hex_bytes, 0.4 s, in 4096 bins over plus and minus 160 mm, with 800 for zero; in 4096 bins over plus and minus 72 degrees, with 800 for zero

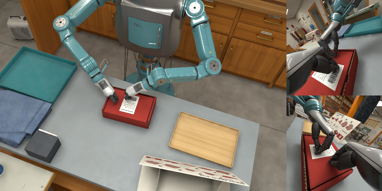R -107 1249 847, 34 94 2, 45 -15 -88, 0, tips 14 48 123, 23 51 125, 5 50 122. L -38 1251 866, -27 94 19, 84 13 52, 0, tips 12 -56 119, 20 -47 123, 4 -42 119. Base. Camera 1337, 3 82 57, 100 -3 0

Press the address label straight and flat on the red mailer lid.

80480080D800800800FF980080080080080080080080080069F6877B5800800800FFF800800800800800800800800800800800800
